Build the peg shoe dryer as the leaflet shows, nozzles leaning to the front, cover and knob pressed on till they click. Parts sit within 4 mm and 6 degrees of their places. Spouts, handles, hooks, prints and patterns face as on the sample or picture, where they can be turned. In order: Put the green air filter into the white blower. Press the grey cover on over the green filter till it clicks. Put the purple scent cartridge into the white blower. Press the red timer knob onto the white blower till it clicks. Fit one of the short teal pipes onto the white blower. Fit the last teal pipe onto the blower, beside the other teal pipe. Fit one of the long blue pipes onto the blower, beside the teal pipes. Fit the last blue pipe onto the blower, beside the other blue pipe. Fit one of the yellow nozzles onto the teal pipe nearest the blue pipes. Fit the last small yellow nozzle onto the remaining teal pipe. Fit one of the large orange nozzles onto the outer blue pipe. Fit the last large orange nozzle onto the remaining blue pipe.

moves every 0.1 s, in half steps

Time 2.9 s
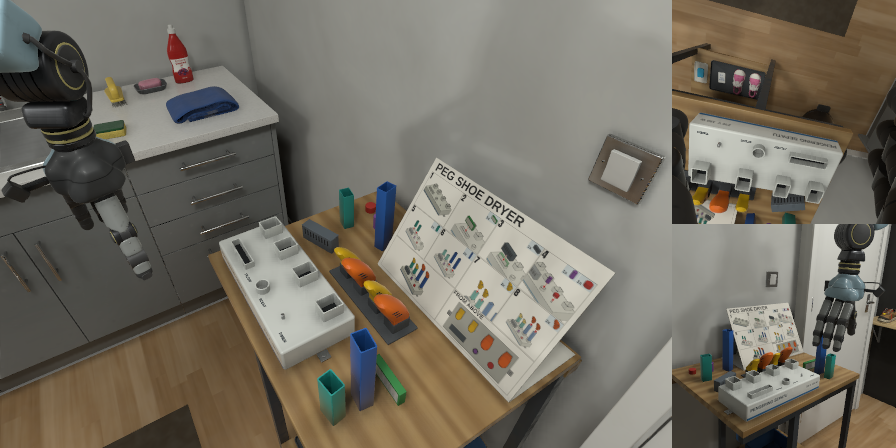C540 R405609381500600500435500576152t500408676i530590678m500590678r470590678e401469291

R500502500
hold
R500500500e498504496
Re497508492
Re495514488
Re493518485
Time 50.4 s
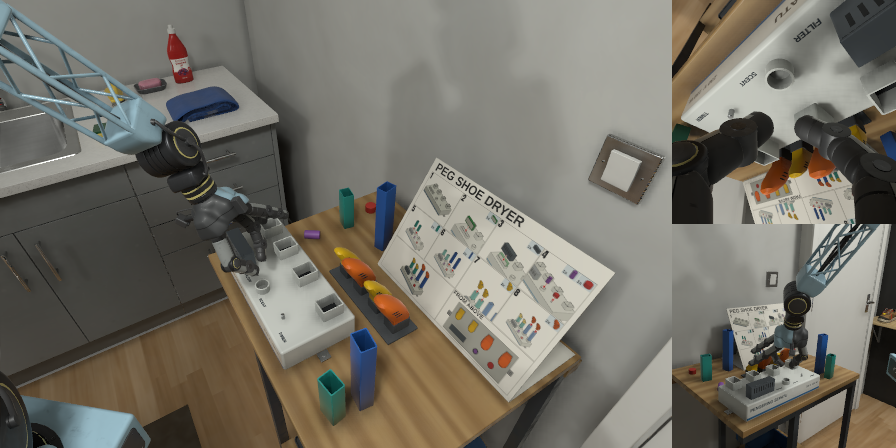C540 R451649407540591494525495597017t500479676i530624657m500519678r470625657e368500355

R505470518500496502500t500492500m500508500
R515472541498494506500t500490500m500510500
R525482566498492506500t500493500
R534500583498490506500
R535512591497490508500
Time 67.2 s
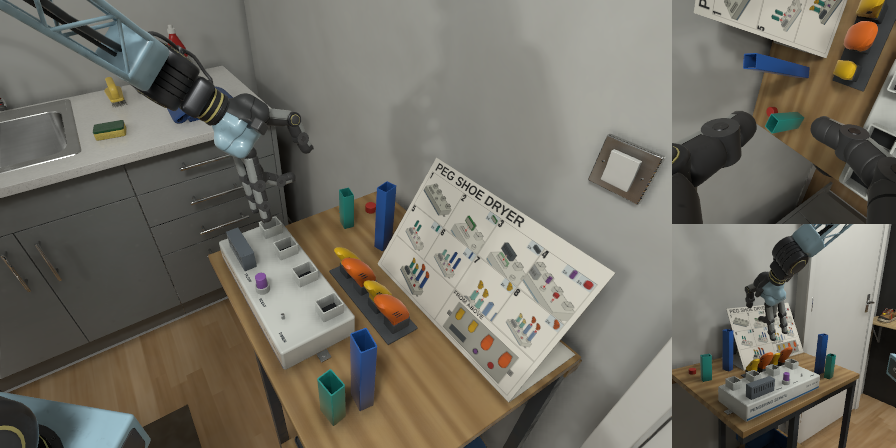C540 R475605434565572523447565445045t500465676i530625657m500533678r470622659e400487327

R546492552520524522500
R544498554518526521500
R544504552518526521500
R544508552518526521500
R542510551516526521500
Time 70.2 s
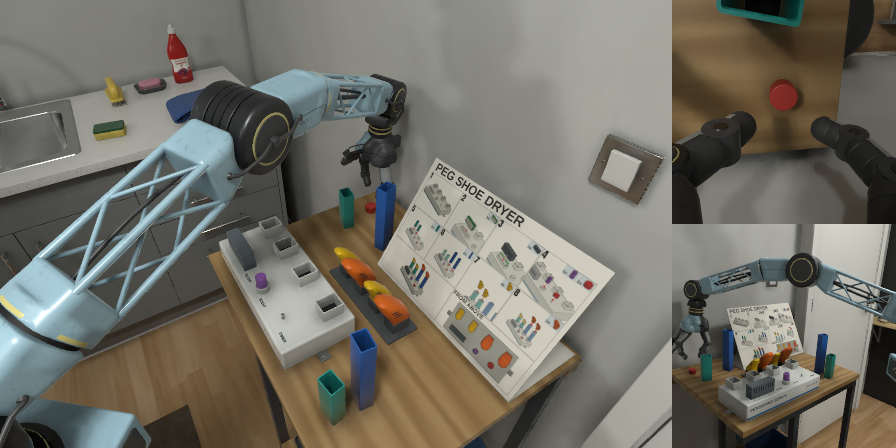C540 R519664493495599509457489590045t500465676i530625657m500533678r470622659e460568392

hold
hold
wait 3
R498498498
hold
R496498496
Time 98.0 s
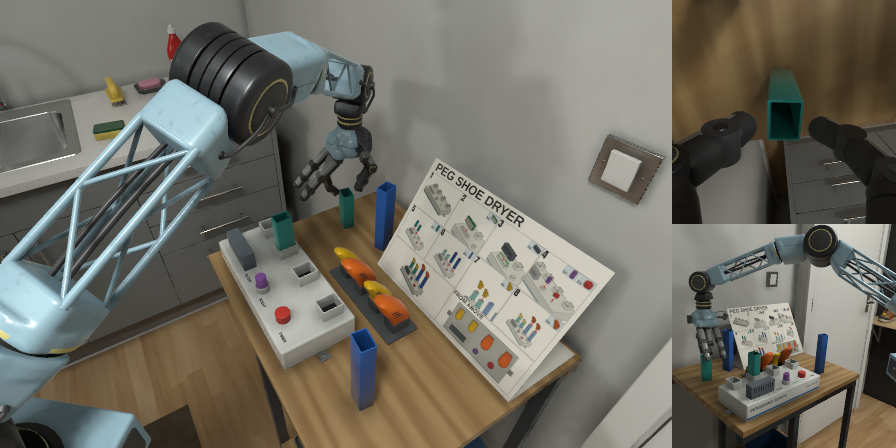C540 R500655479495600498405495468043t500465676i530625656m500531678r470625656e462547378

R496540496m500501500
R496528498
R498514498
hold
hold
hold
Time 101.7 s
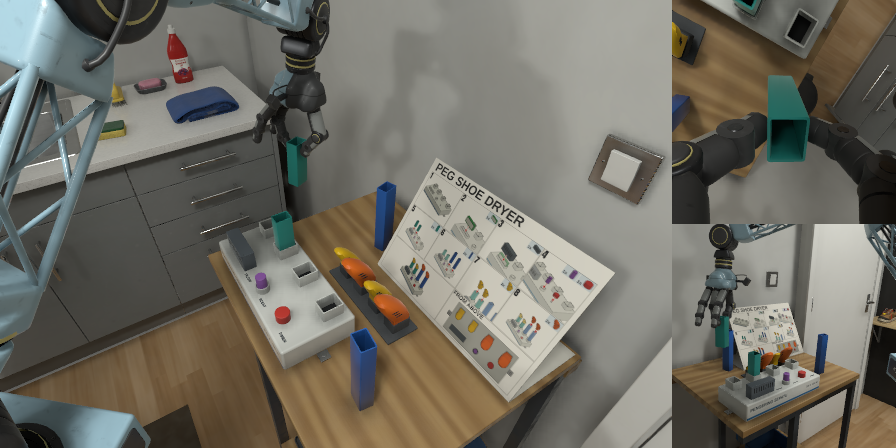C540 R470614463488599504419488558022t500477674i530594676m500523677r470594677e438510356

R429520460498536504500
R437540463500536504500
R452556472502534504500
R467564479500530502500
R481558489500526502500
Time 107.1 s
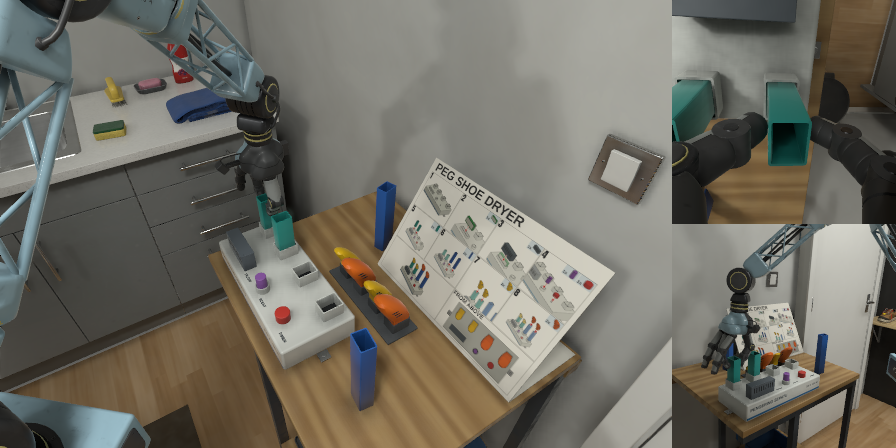C540 R451647454496600507450492586031t500473674i530597675m500527678r470597676e427507360

Rt500492501i500520489m500505500r500517491
Rt500495501i500517490m500503500r500516490
Ri500515490r500515489
Ri500510492
Ri500508494r500509492
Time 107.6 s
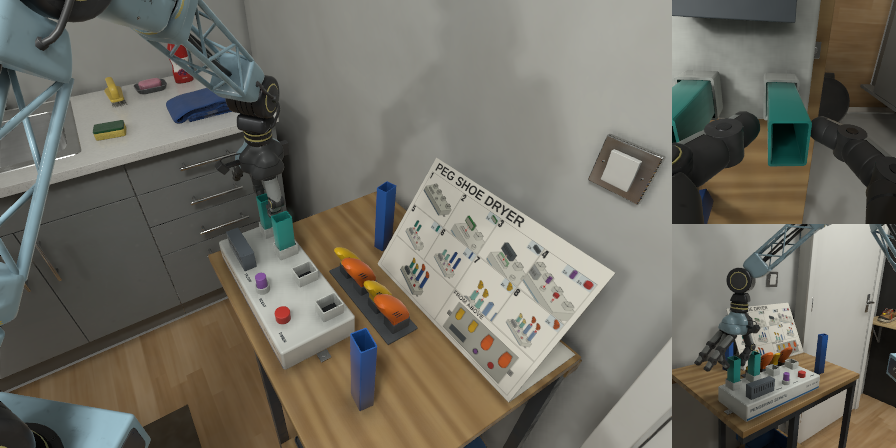C540 R451647454495600507450491586040t500468675i530621660m500531678r470620661e427507360

Rr500505496
Rr500503497
R498490498t500498500m500501500
R498470498
R508450497500498500500r500504496
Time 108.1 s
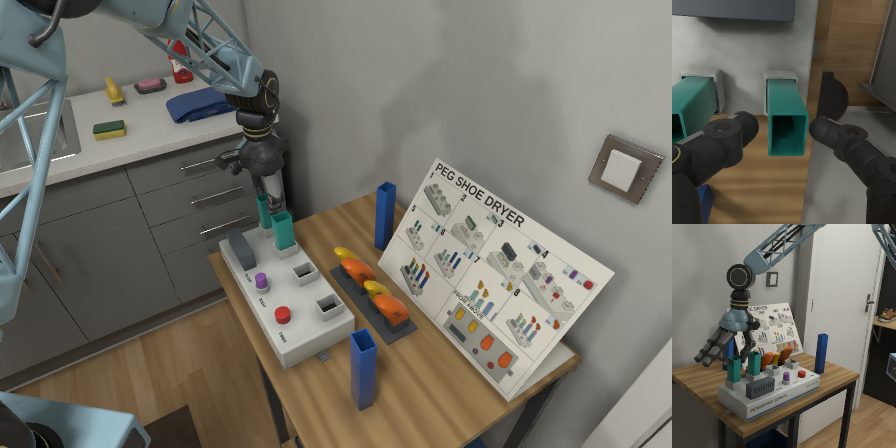C540 R452642454495600507450491586042t500466675i530624657m500532678r470620661e427506359

R528440496500494500500r500505496
R556442498500490500500
R580454498498488500500r500504496
R594466499498488500500r500501499
R600472500498488498500
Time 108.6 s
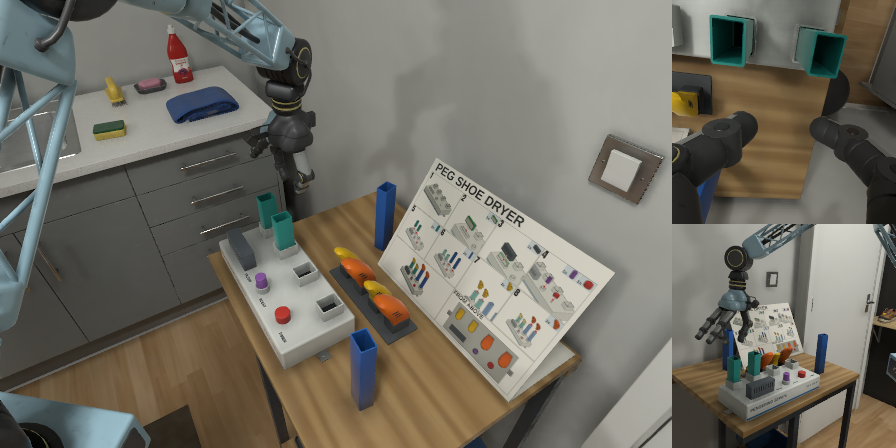C540 R471630454495600506441492581043t500466675i530624657m500532678r470625657e432506355

R600474500500488498500
R600476500500486498500
R600480500500486498500
R600482500498488498500
R600484500498488498500
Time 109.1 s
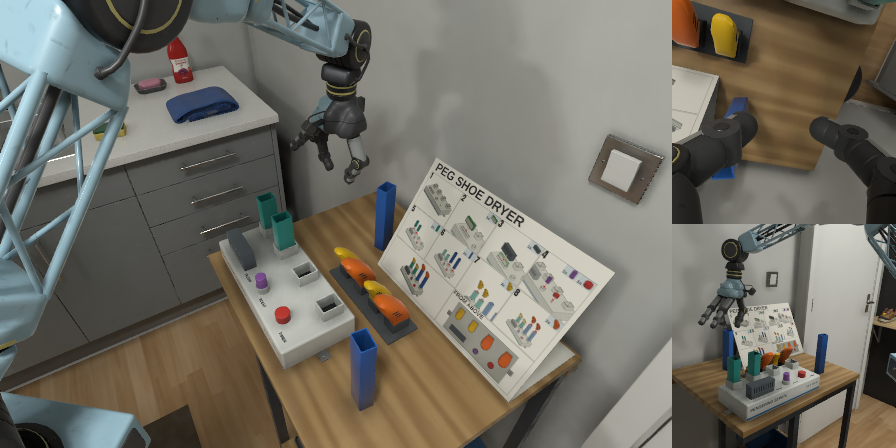C540 R498623454495600504432494573043t500466675i530624657m500532678r470625657e445513356

R602486502500488498500
R596488501500488498500
R586490499500490498500
R570494499500492498500
R554500498500494498500
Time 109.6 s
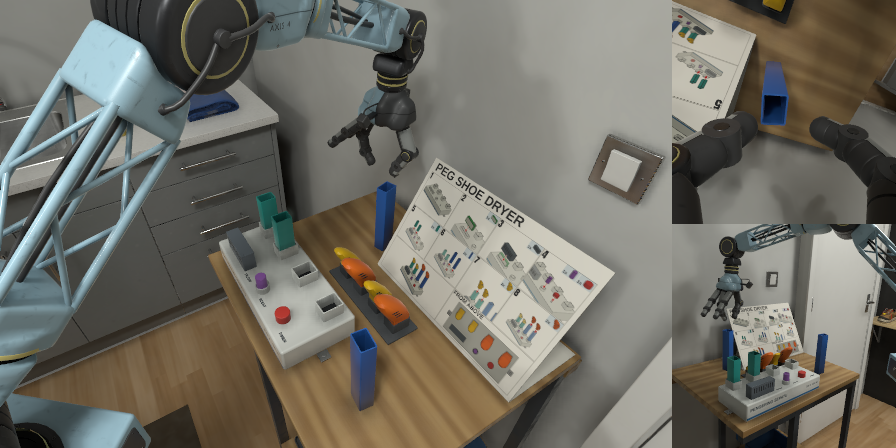C540 R522621454495600504425494566043t500466675i530624657m500532678r470624657e457523359

R532502498500496498500
hold
R498500498
hold
hold
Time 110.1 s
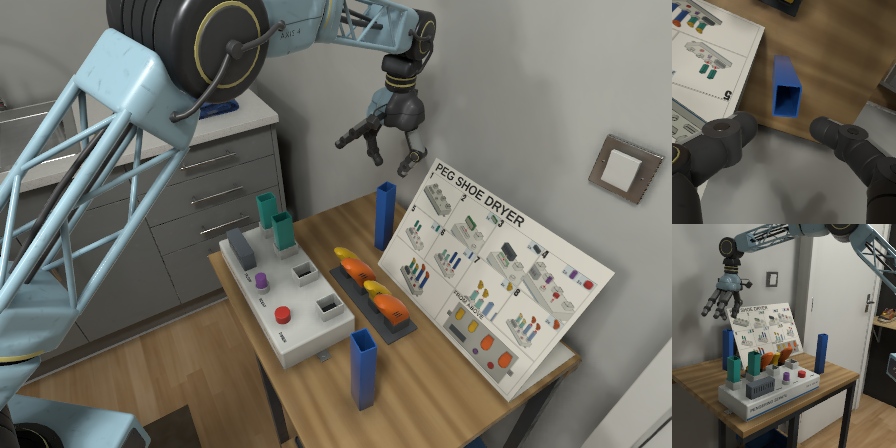C540 R525621454496600504424495565043t500466675i530624657m500532678r470624657e460526360

R496518502500504498500
R494538506500506498500
R494554506500508500500
R496558504500510500500
R496556500
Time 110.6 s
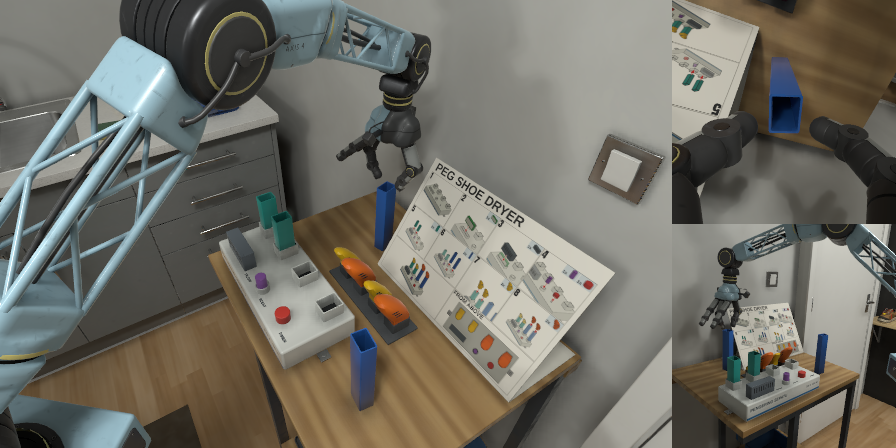C540 R524633456496600503429495570043t500466675i530624657m500532678r470624657e461529362

R494552500
R496538500
R498526500
R496514498
hold
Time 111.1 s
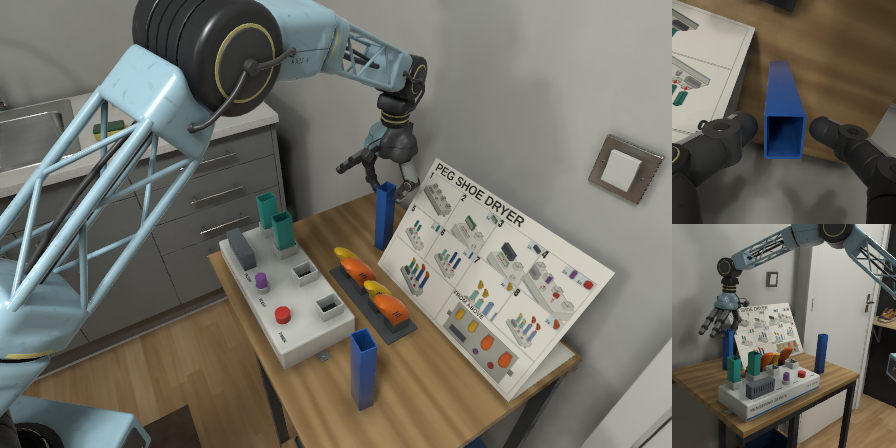C540 R524641456497600503429495570043t500466675i530624657m500532678r470624657e462532364

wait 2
Rt500501500m500499500
Rt500504500m500496500
Rt500508500m500492500
Rt500511500m500490500
Rt500511500m500489500
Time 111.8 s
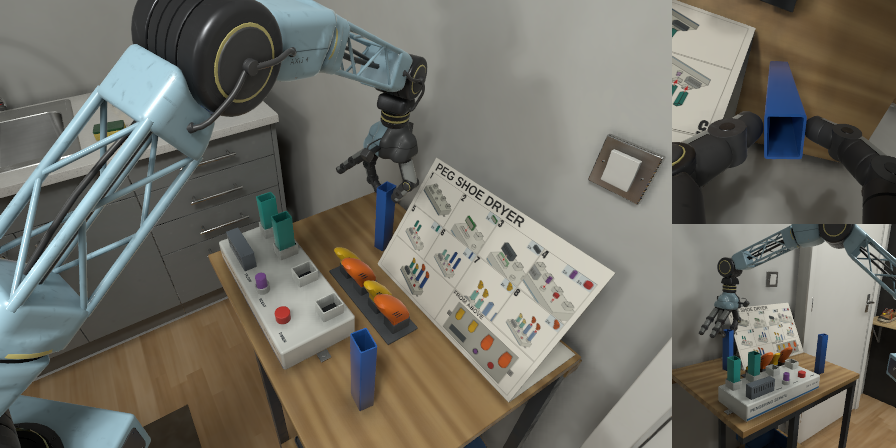C540 R524640456497600504429495570030t500472675i530624657m500525678r470624657e462531364

Rt500504499i500499501m500494498r500499501
Rt500517493i500497503m500471487r500496503
Rt500531484i500494505m500451471r500493506
Rt500539478i500491507m500445462r500493506
Rt500537479i500492506m500446463r500492506
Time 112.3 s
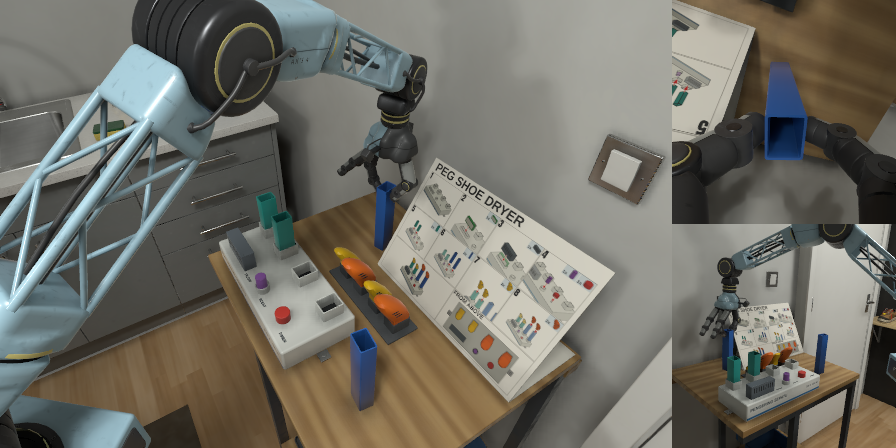C540 R524641456497600504429495570023t500476675i530619662m500522677r470619662e462532364

Rt500538479i500492506m500444462r500492506
Ri500492505r500492506
Rt500537480i500492505r500492505
R498498498i500492505r500492505
R498486498i500492505
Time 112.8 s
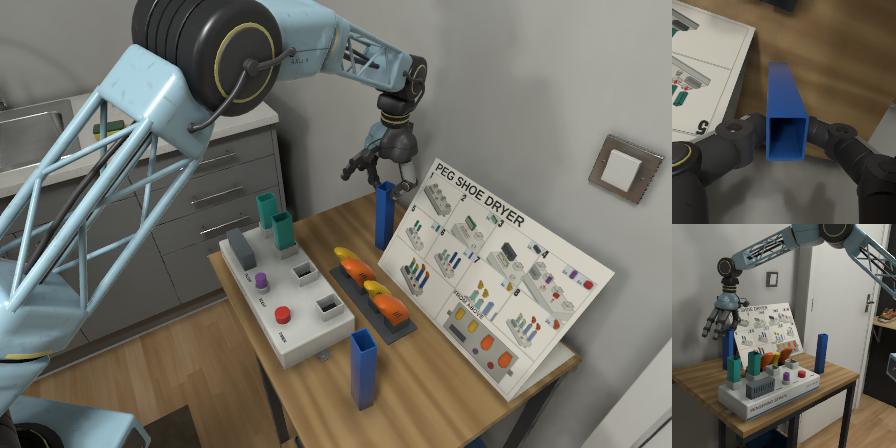C540 R524640456497600504429495570022t500477674i530607670m500522677r470606671e462531364

R496470496500502500500i500492505r500494503
R487452489500504500500
R476440478502506502500i500496502r500495502
R463432463502508504500r500495502
R452430448500510504500r500495502
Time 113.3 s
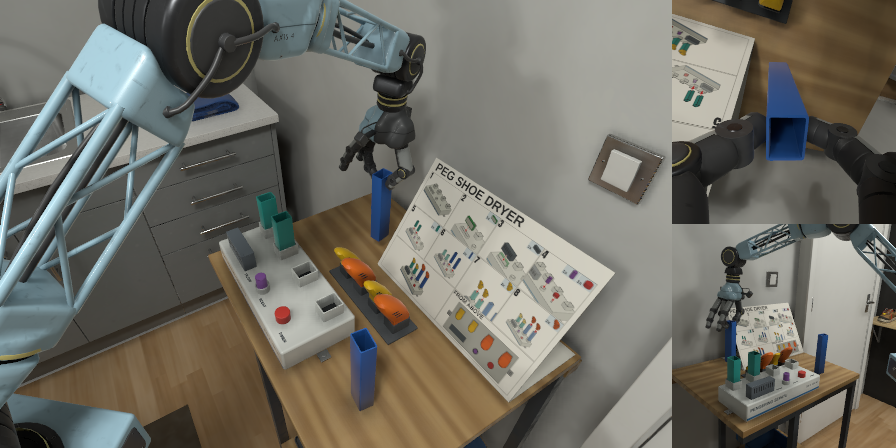C540 R520628452495600505432493573022t500477674i530598675m500522677r470599674e457523358

R440434441500510504500i500498500r500496502
R436440439500510504500
R435448435502510506500i500498501
R433454431500510506500
R429458428500510506500
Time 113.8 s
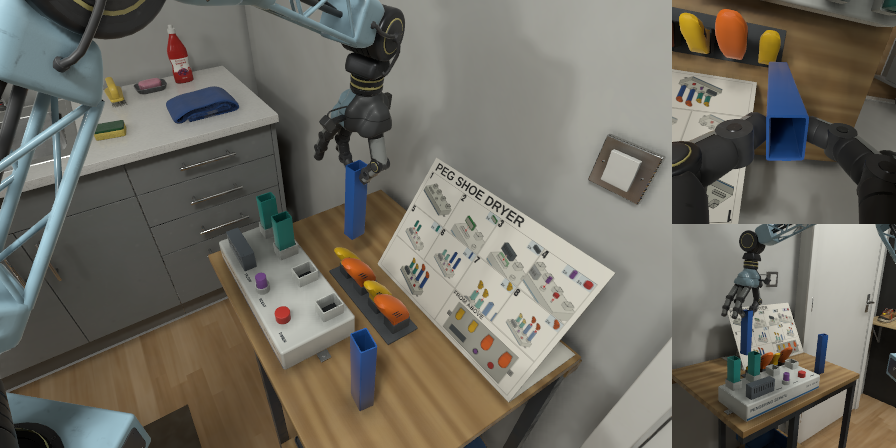C540 R504613435492600506439490579022t500477674i530596676m500522677r470595676e444505342

R427462430500510504500
R427472428500510504500
R427482426500510506500
R433496433502510506500
R442510443502508504500
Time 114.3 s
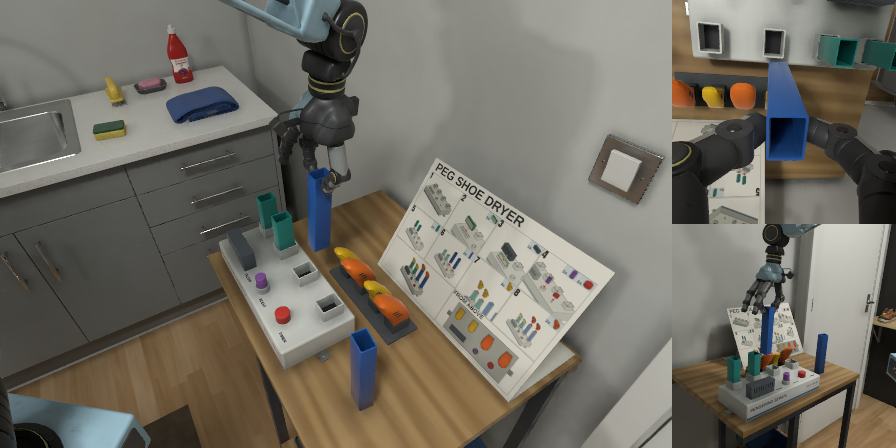C540 R486607417490599509448487584022t500477674i530595676m500522677r470595676e427492326

R461524463500506504500
R479532480498504504500
R493524491
hold
hold
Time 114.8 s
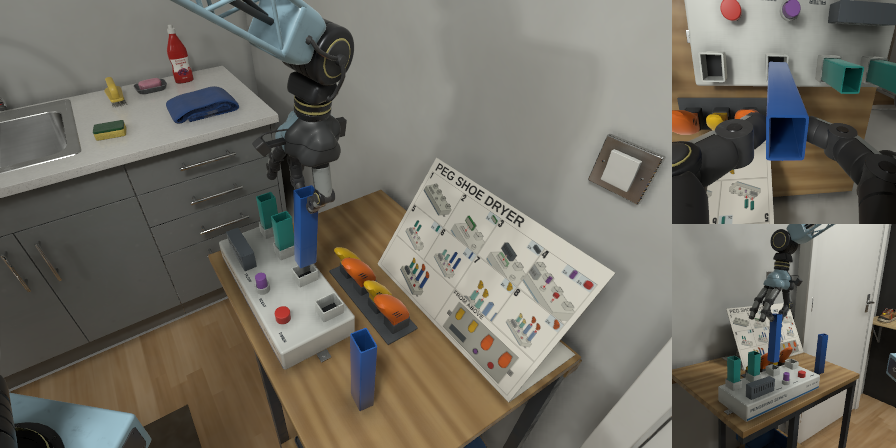C540 R480613412488599509451487586022t500477674i530595676m500522677r470595676e425491324

hold
R496508498502500502500
R494516498502502504500
R494522498
R496524498
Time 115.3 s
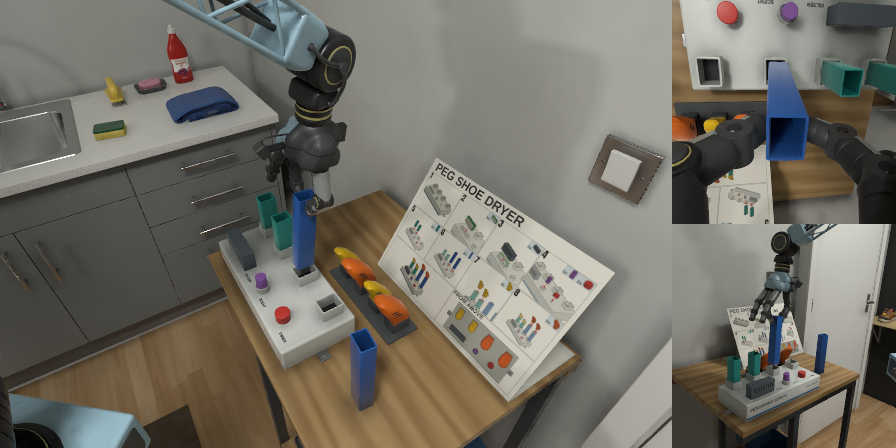C540 R480615412486599509452485586022t500477674i530595676m500522677r470595676e426491325

R496522498
R498516498
R500510498
R502504496
R500500496502500498500
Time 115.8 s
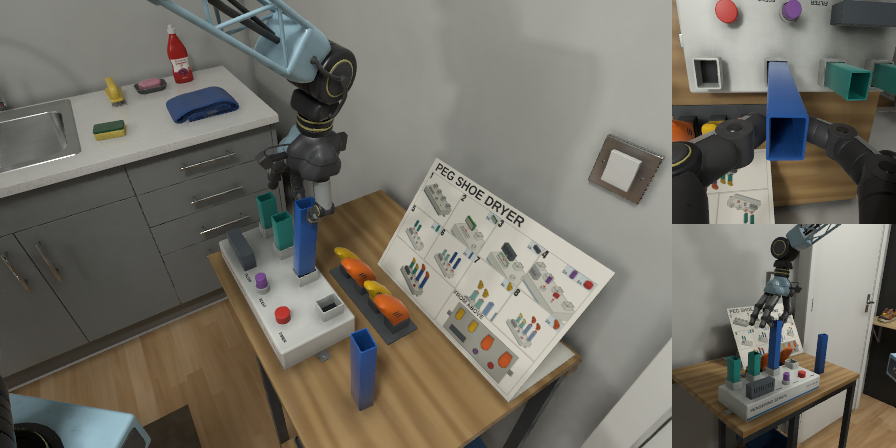C540 R480619412486599509452485586022t500477674i530595676m500522677r470595676e428492326

hold
R492500501498500496500
R488504505497500492500
R481506507497500490500
R478506504497500490500
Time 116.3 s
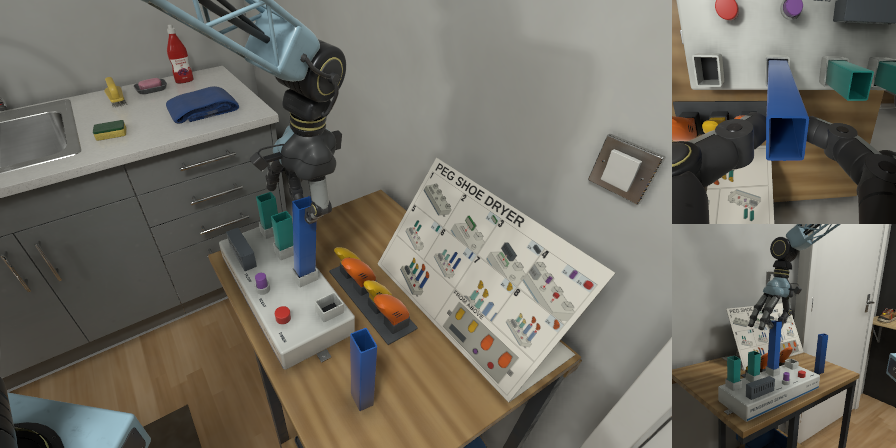C540 R479620413491599508451489586022t500477674i530595676m500522677r470595676e425492326

R482510505497500492500
R486512503496500494500
R492512501498500496500
hold
R496508498
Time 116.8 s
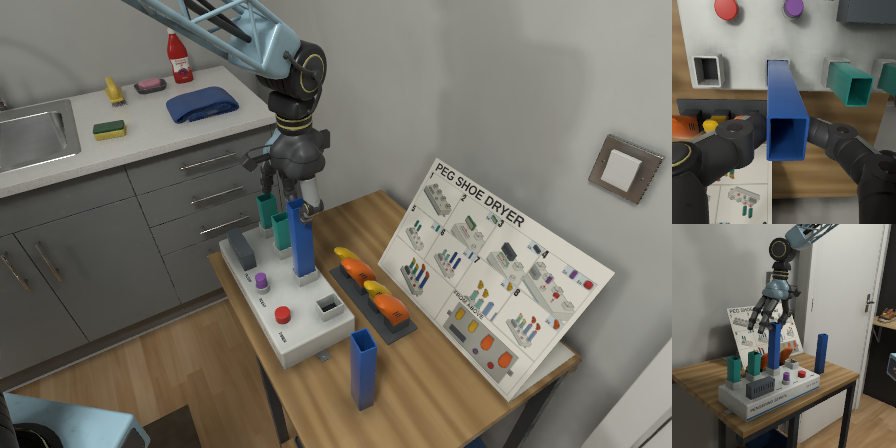C540 R476621414496600506450493587022t500477674i530595676m500523677r470595676e423491327

hold
hold
R496514496
R496520496
R498526496
R498528498
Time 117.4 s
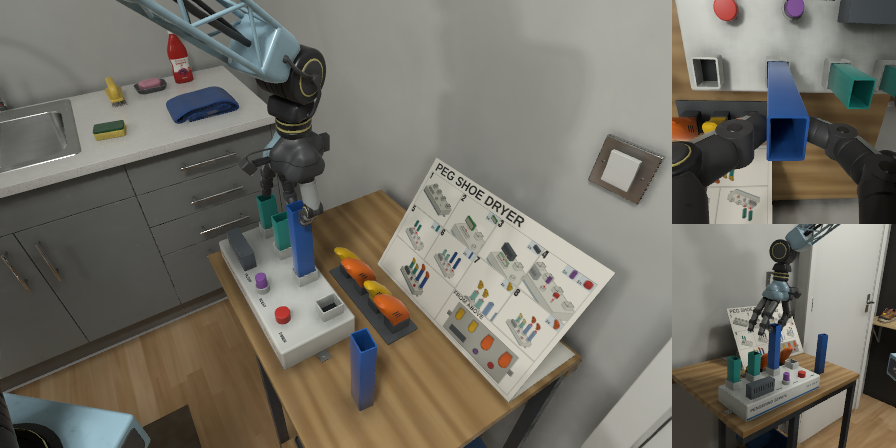C540 R476623413496600506450493587022t500477674i530595676m500523677r470595676e423491328

R496528498
R496526496
R496526496
R498524498
R498520498
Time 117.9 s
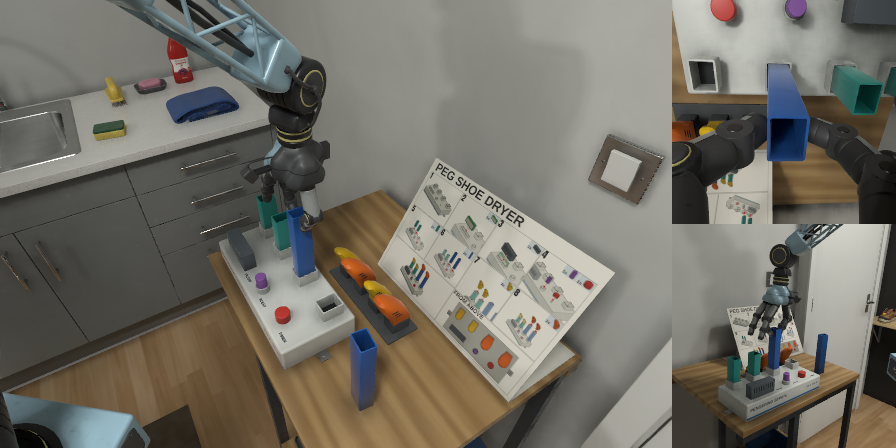C540 R476626413496600506450493587022t500477674i530595676m500523677r470595676e425492329

hold
R498514498
R498508498
R498506498
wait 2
Rt500520492m500467486
Rt500501500m500499500
Rt500499500m500500501
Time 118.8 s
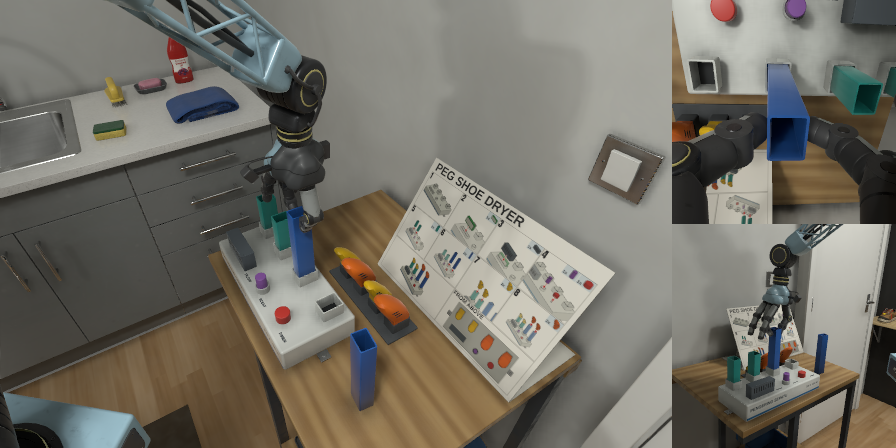C540 R476626413496600506450493587025t500476674i530595676m500524677r470595676e425492329

hold
Rt500499500m500499500
Rm500499499
Rt500496500m500502499
Rt500495500m500503499
hold
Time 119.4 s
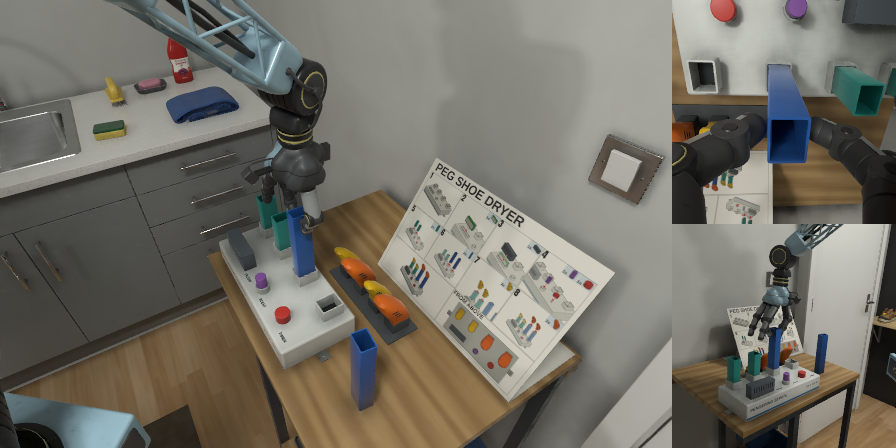C540 R476627413496600506451493587031t500473674i530595676m500527677r470595676e425492329

Rt500498500i500505497m500502500r500505497
Rt500498501i500517491r500516491
Rt500498501i500517490m500502500r500517491
Rt500498501i500516490r500516490
Rt500498501i500508494m500501501r500514490
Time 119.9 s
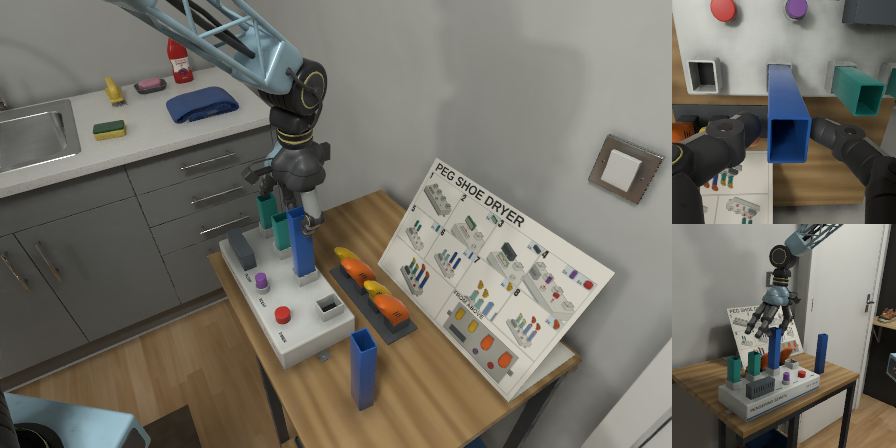C540 R476627413496600506451493587037t500469675i530611668m500530677r470612667e425492329

Ri500508493m500501501r500512490
R496490498t500495501m500504501r500509493
R496470498t500493500i500505496m500507500r500505496
R501450488t500493500m500506500
R510438473500502500500
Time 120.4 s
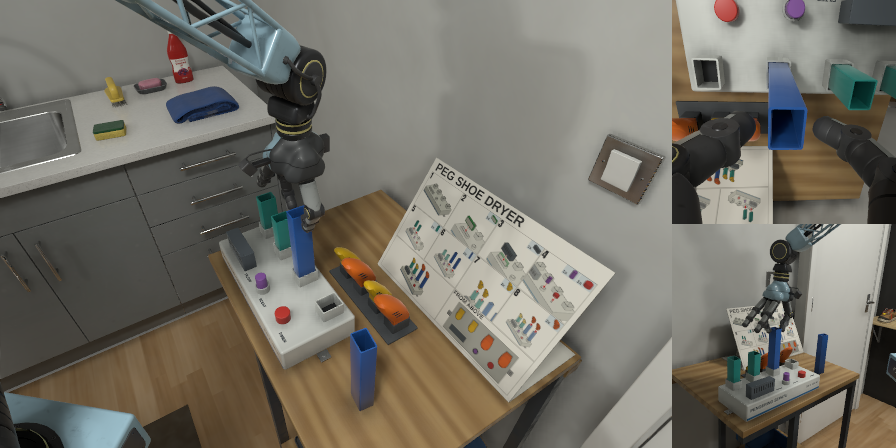C540 R476621413496600506450493587049t500463676i530618663m500536678r470624657e422491326

R520444449500504500500i500505496
R530460426498504500500i500505495
R537478411498504500500
R541492405500506500500i500504496
R542500403500506500500
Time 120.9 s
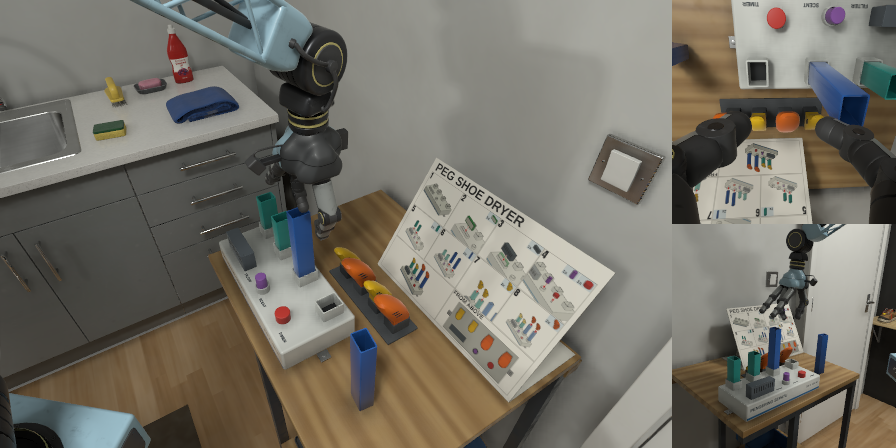C540 R485611394496600506454493589053t500461676i530620661m500537678r470624657e416487315

R539506405498504498500
R539510405498504498500
R539514405498506498500
R540518403498506500500
R539520407498506500500i500505496
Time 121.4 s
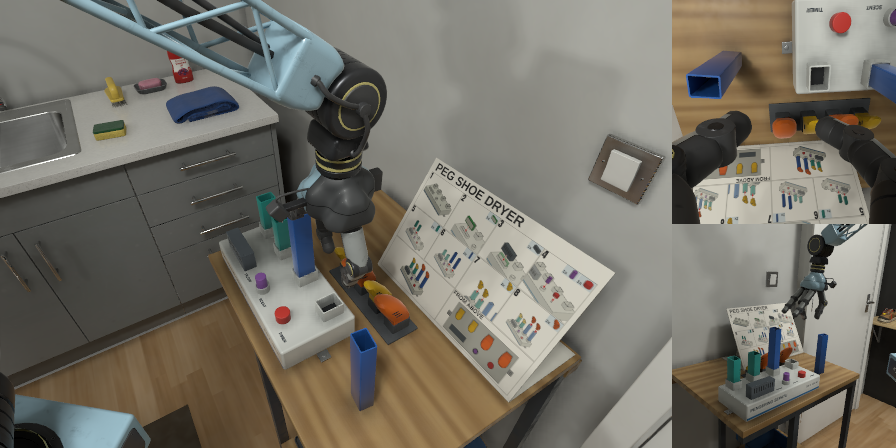C540 R496614368497600506458493590053t500461676i530621660m500537678r470624657e414486309

R535522412
R530524420498504498500
R525524436498504498500i500501499
R518524453
R510520473
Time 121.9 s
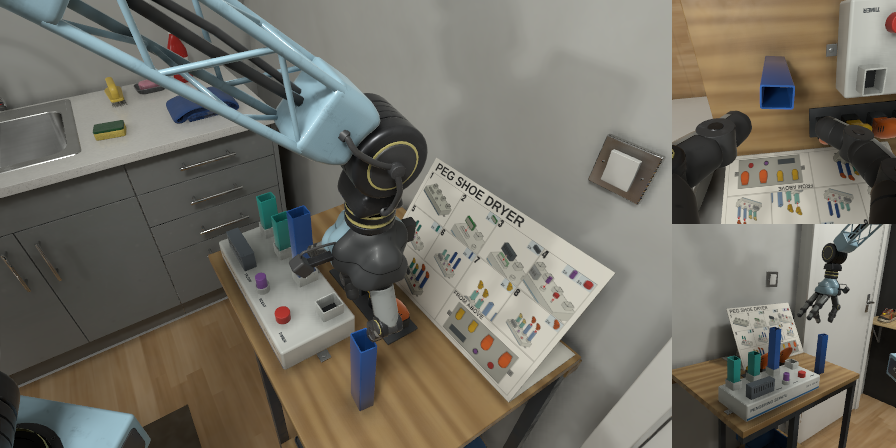C540 R505620350498600506461494592053t500461676i530625657m500537678r470624657e417486306

hold
hold
hold
hold
R498518500
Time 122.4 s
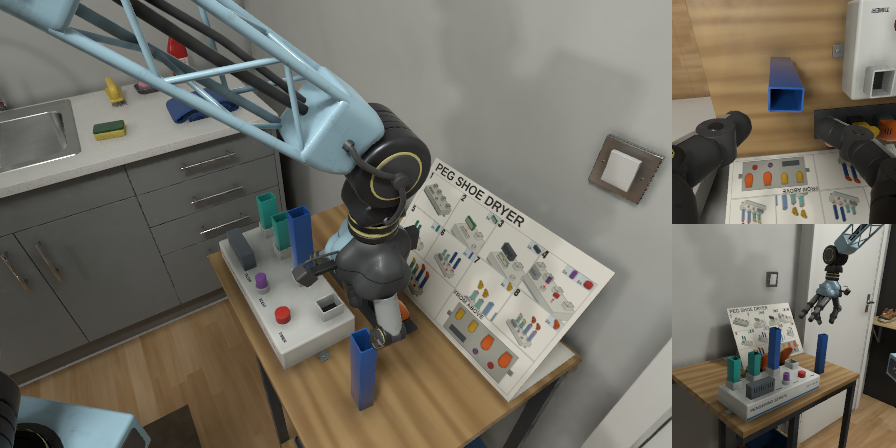C540 R505621349498600505461495592053t500461676i530625657m500537678r470624657e418486307

R496538502
R496554504
R496558504e549516514
R496556502
R496548500
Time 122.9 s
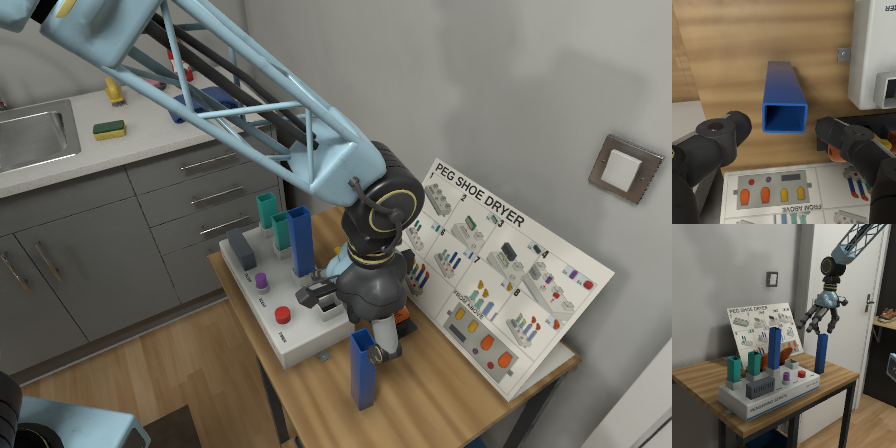C540 R505634350498600505461495592053t500461676i530625657m500537678r470624657e426489309

R496536500
R496528500
hold
R496504500
hold
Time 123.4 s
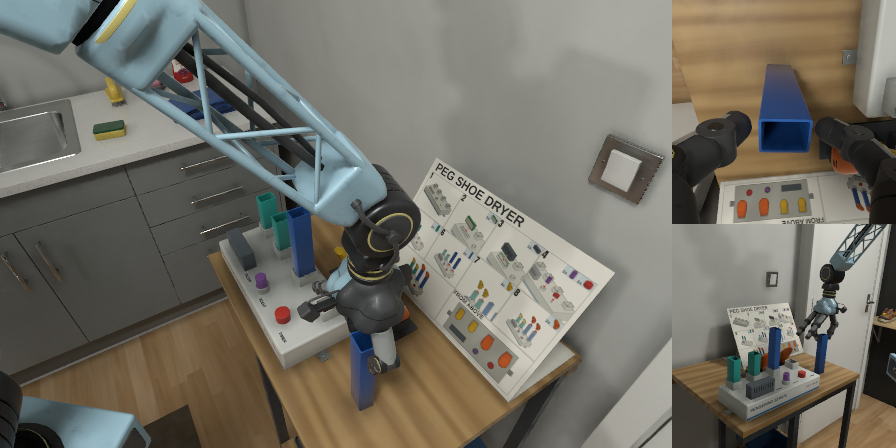C540 R505640350498600505461495592053t500461676i530625657m500537678r470624657e430490311

hold
Rt500502500m500498500
Rt500505500m500494500
R498500498t500508500m500491500
Rt500511500m500489500
Rt500504500m500499500
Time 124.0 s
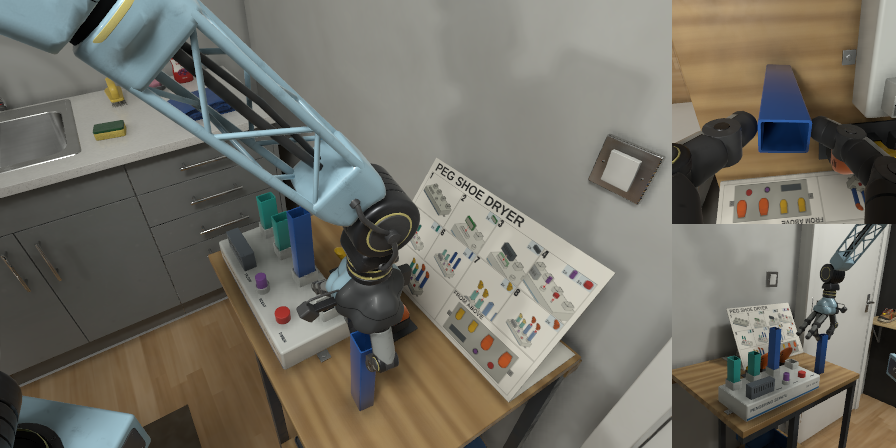C540 R505640350498600505461495592039t500467676i530625657m500529678r470624657e430490311

Rt500510497i500497502m500484495r500497502
Rt500524491i500494505m500461482r500494505
Rt500538482i500493506m500444466r500493506
Rt500540480i500492506m500443463r500492506
Rt500541480i500492506m500442463r500492506
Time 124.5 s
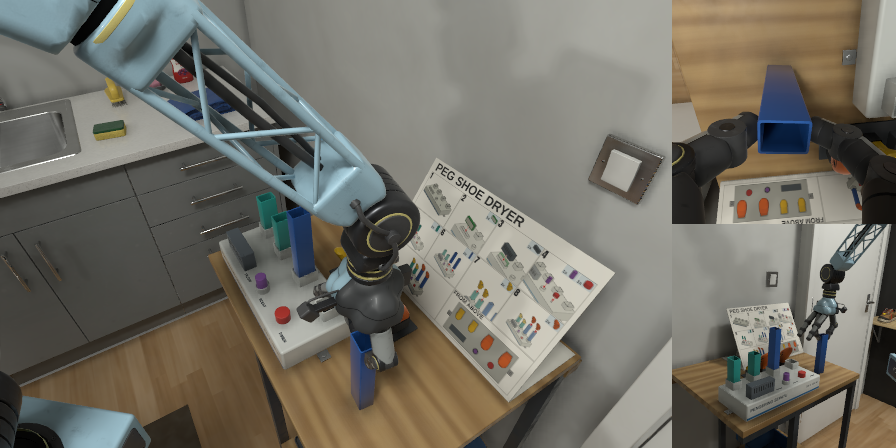C540 R505640350498600505461495592032t500471675i530616664m500526677r470616664e430490311

Rt500540480i500492506r500492506
Ri500492505r500492505
Ri500492505r500492505
R498498498500502500500i500492505r500492505
R498486498500504500500i500492505r500492505
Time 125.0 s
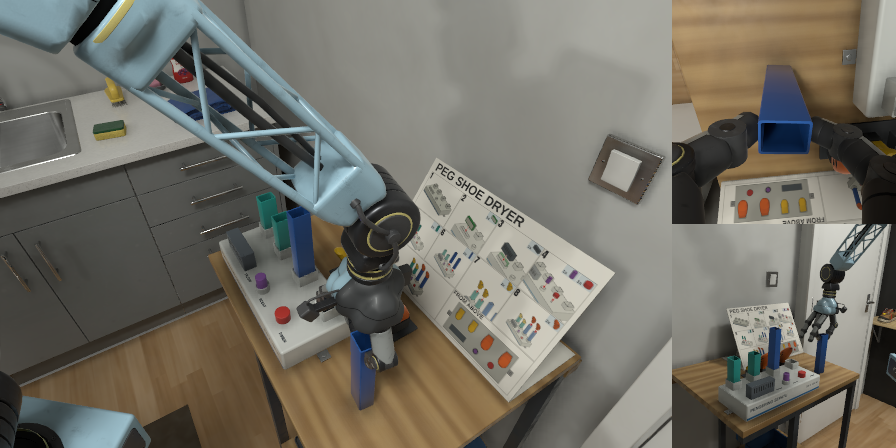C540 R505640350498600505462495592032t500471675i530605671m500526677r470604672e430490311

R498468500500508500500i500492505r500492504
R496454500498516500500
R496444498498524500500
R498436498498532502500i500499500r500497501
R500428498498536502500
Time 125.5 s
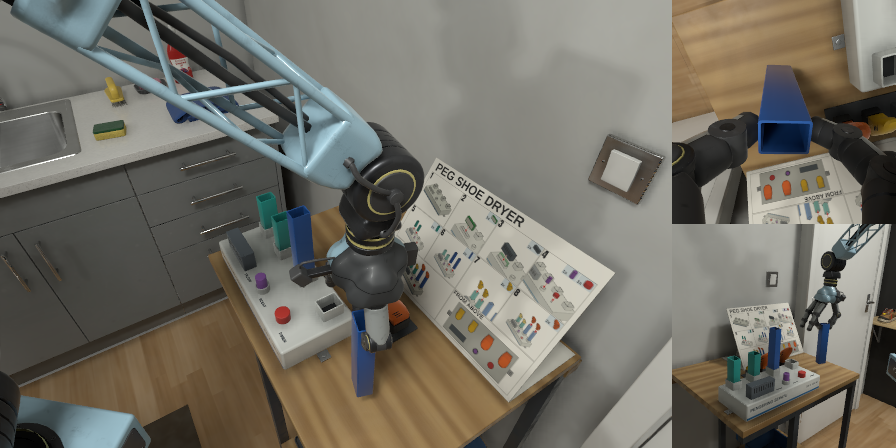C540 R505626350498600504482496598032t500471675i530598676m500526677r470596676e421487308

R498424502498538502500
R495424508498538502500i500498501
R493428517498538502500
R490434529498538502500
R485438539500538504500
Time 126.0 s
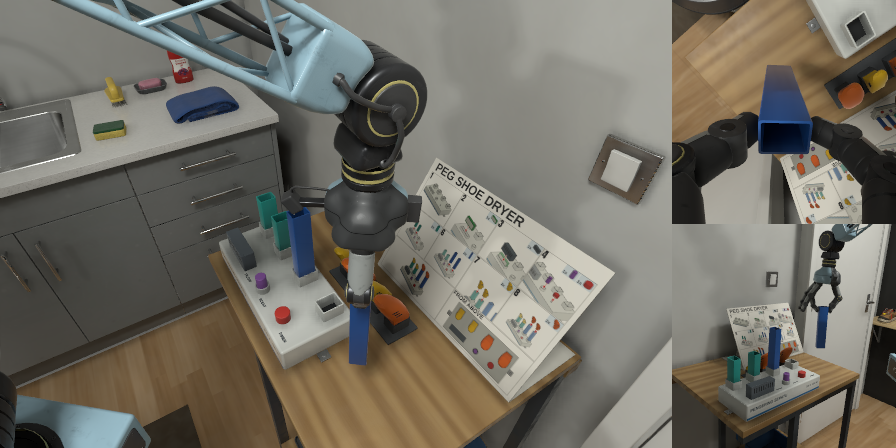C540 R504606355498600503518497598032t500471675i530596676m500526677r470595676e412485306

R484442547500536504500
R482450553500536502500
R480456557500538502500
R479464561500538504500
R479474565500538504500
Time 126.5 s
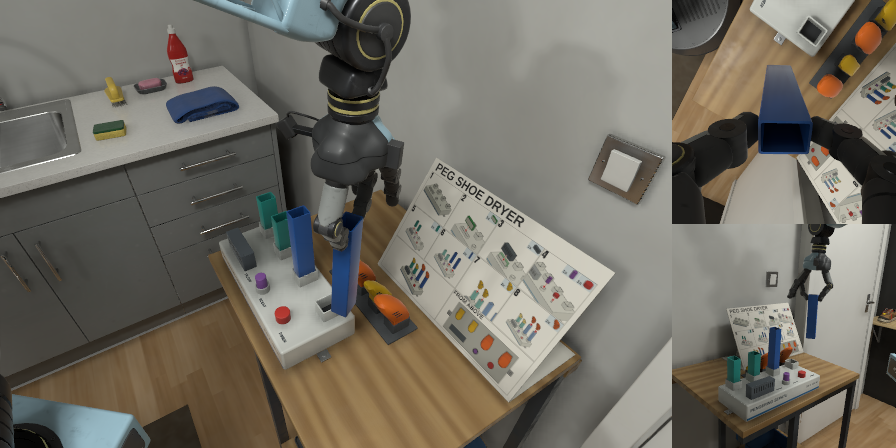C540 R499594370496600503550499586032t500471675i530596676m500526677r470595676e409485307

R479492569500538502500
R477510566502538502500
R480534555502538502500
R485554543502536502500
R488562527502534502500
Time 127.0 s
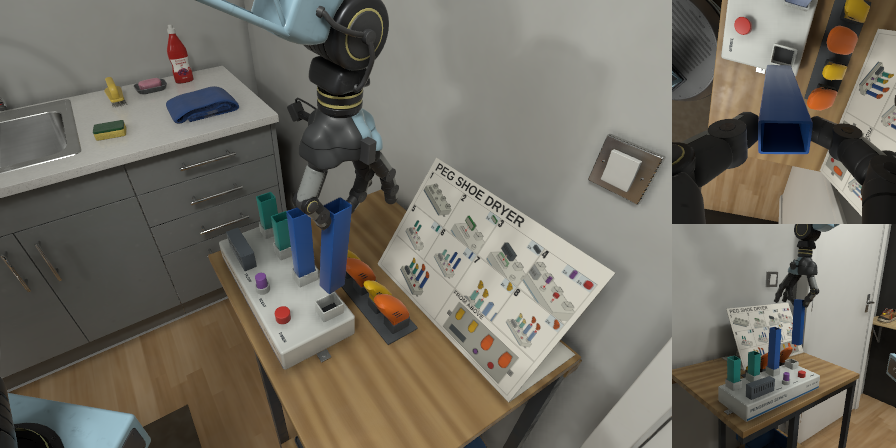C540 R495601385496600505577500564032t500471675i530596676m500526677r470595676e414486313

R491560513502532502500
R494550504502526502500
R496538500502518500500
R496520498502510500500
hold
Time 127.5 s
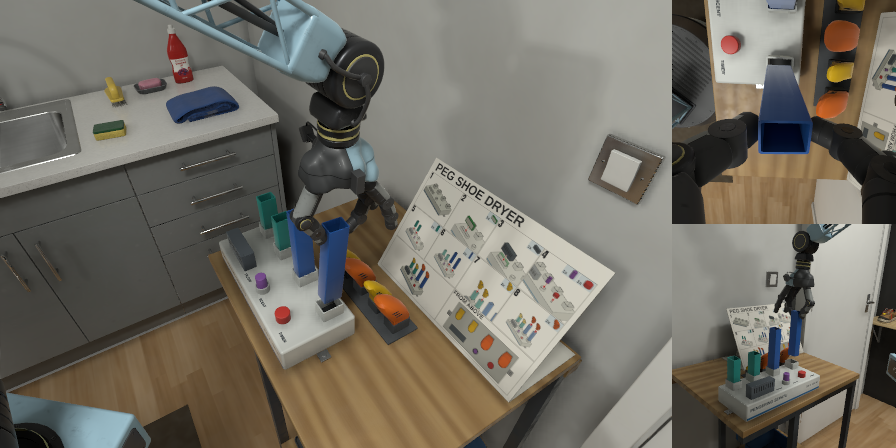C540 R494612387495600506587501549032t500471675i530596676m500526677r470595676e417488317

hold
R498500498
hold
R494508502
R492518503502498500500
R492524503
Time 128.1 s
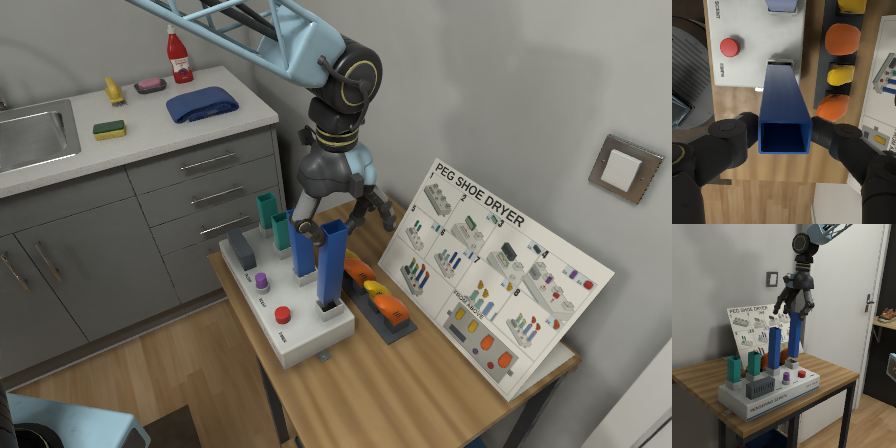C540 R493614388495600507587501550032t500471675i530596676m500526677r470595676e418488317

R496526500502500500500
R496522498
R498516498
R500508498
R500502496
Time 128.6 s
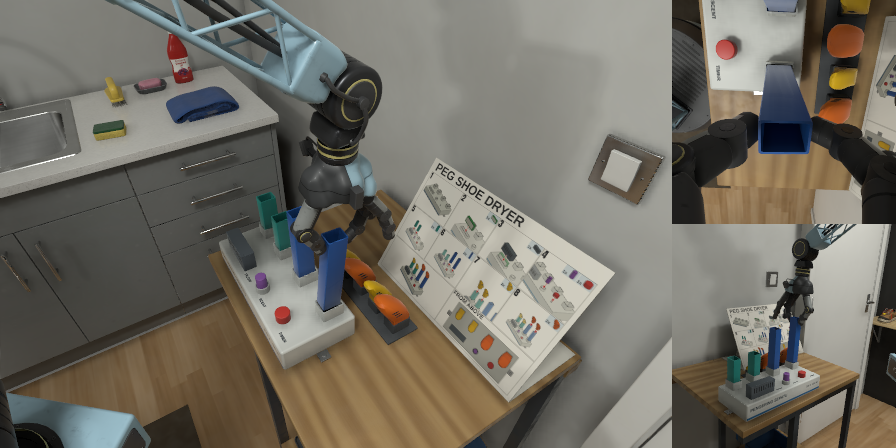C540 R494618388495600508587501550032t500471675i530596676m500526677r470595676e420489319

R500500496
R500500498500500498500
R494502502498500494500
R486502503497500492500
R480504504497500490500
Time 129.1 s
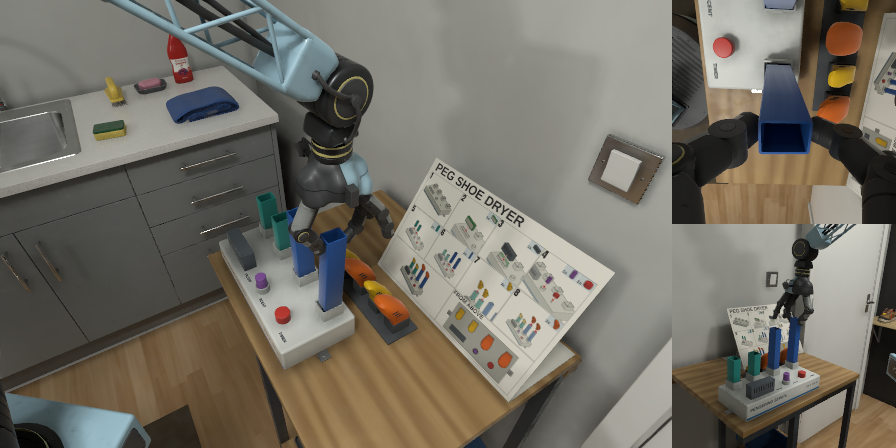C540 R492619388499600506587498550032t500471675i530596676m500527677r470595676e418488319

R479508506497500490500
R481512507497500492500
R486514505496500494500
R490510499
hold
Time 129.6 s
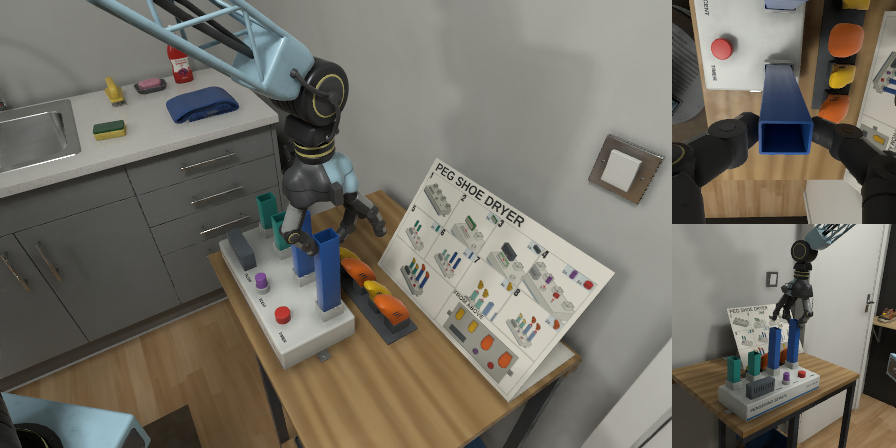C540 R489620389504600504587494550032t500471674i530596676m500527677r470595676e416488319

hold
hold
R496514500
R496520500e523508510
R496524500
R498526498
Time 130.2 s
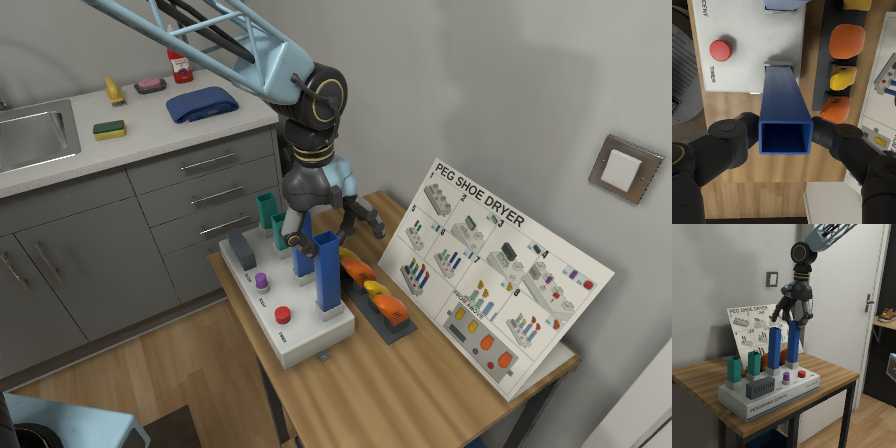C540 R489622390504600504587494550032t500471674i530596676m500527677r470595676e417488319

R496526498
R496526498
R498524496
R498522496
R496520498
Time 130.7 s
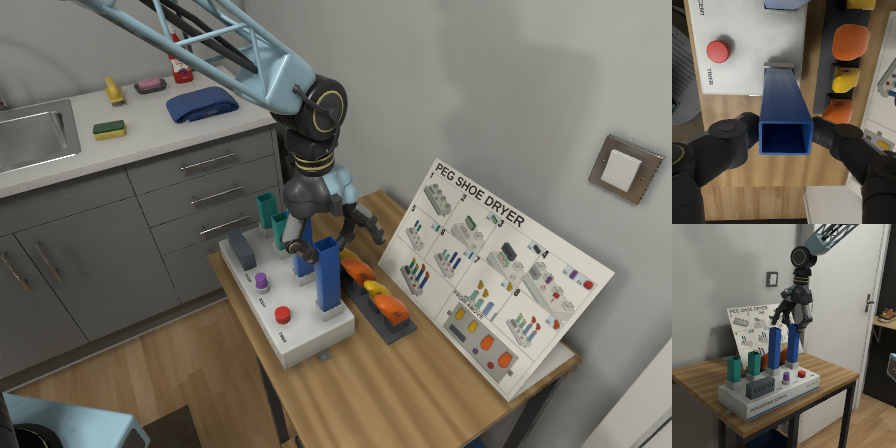C540 R489625390505600504587494550032t500472674i530596676m500527677r470595676e418488321

R498520498
R498514498
R498508498
R498506498
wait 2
Rt500521493m500466487
Rt500499500m500499500
